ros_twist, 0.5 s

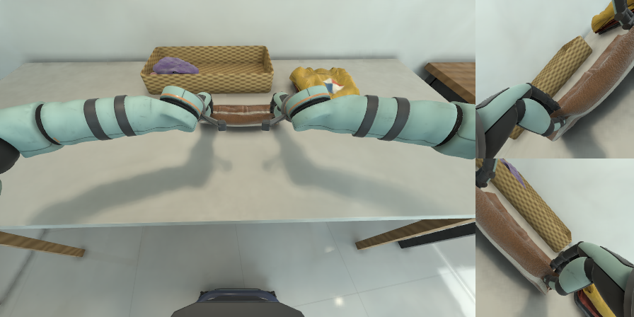R 669 -113 49, 31 3 -95, 95 8 31, 5, tips 14 33 103, 18 50 105, 4 50 105. L 668 87 50, 31 -2 -95, -95 7 -31, 4, tips 14 -33 103, 18 -49 105, 4 -50 104. Base. Head 0 34. Camera 257 0 400, 58 0 -81, 0 -100 0

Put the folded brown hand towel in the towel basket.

right_twist: {linear: {x: 0.025, y: 0.009, z: 0.053}, angular: {x: 0.02, y: -0.23, z: 0.01}}
right_gripper: {position: 0.000}
right_thumb: {thumb_x: 0.000, thumb_y: 0.000, thumb_z: 0.000}
right_index: {index_x: 0.000, index_y: 0.000, index_z: 0.000}
right_middle: {middle_x: 0.000, middle_y: 0.000, middle_z: 0.000}
left_twist: {linear: {x: 0.023, y: 0.011, z: 0.057}, angular: {x: -0.02, y: -0.23, z: -0.01}}
left_gripper: {position: 0.000}
left_thumb: {thumb_x: 0.000, thumb_y: 0.000, thumb_z: 0.000}
left_index: {index_x: 0.000, index_y: 0.000, index_z: 0.000}
left_middle: {middle_x: 0.000, middle_y: 0.000, middle_z: 0.000}
cmd_vel: {linear: {x: 0.000, y: 0.000}, angular: {z: 0.000}}
head: {pan: 0.00, tilt: 0.00}
